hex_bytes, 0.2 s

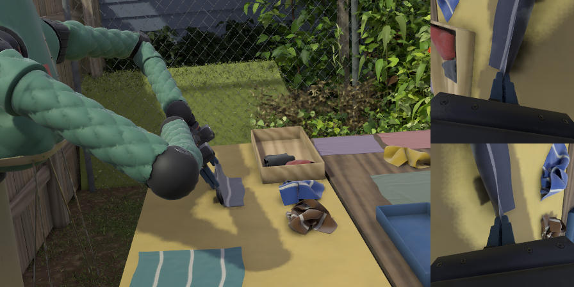R -49 604 1698, 51 86 1, 86 -51 0, 3. L -50 603 1930, 51 86 0, -86 51 -1, 3. Base. Camera 679, -2 27 96, 100 8 0

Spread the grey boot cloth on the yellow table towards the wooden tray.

7FE6E884D7567FC7FFF9580392084E8AA8057FEF9D800800800
